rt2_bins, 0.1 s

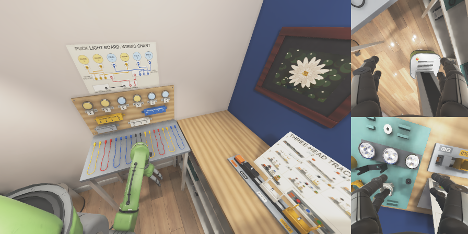R 236 -675 147, 0 1 -100, 70 71 1, 94, tips 18 -55 146, 18 55 146, -18 55 147, -18 -55 147. L 390 243 78, 0 0 -100, 0 -100 0, 126, tips 18 74 147, 18 -74 147, -18 -74 147, -18 74 147. Base. Camera 116 17 781, 77 17 -62, 22 -98 0

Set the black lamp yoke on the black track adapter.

0 115 114 124 128 128 131 65 128 128 128 128 128 128 128 128 128 128 128 128 128 128 128 128 128 128 0 128 128 128 128 128 128 128 128 128 128 128 128 128 128 128
